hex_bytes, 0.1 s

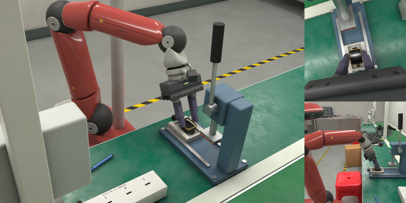R 127 587 763, 25 89 -37, -83 0 -56, 36. Camera 646, 3 57 82, 100 -4 0

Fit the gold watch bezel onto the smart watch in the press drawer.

7F580581B800800800C2D
